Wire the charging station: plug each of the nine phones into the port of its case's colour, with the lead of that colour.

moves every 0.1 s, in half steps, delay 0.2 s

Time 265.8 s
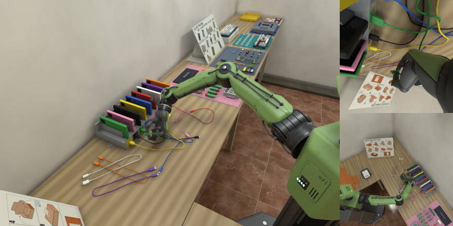C539 R467669422440492421521595475001t519536606i518559607m507545563r490543555e557615459

R463506472515524503500
R465506473516524505500t501506497
R470506477518522504500t501505497
R475506479518520504500
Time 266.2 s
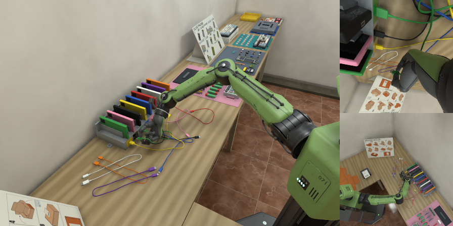C539 R459670416428499431516597482001t519536606i518559607m507545563r490543555e554610457

R480504483515516503500
R487502489514510504500
R493500495
R496500497503502501500t499505498i501495498
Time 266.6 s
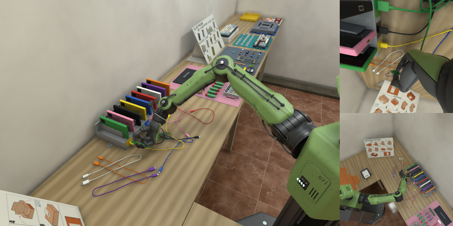C539 R453672413419504441511599493001t519536606i518559607m507545563r490543555e551605453

hold
hold
hold
hold
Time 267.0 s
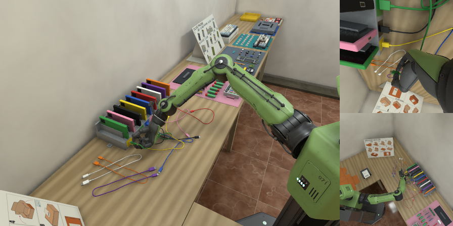C539 R453672412419505442510599494001t518536606i519559608m507545563r490543555e550604453

R499502514501498502500t501507496i501493496
R496504531501496502500t501508496
R496504543503494501500i501492496
R495504546504494503500
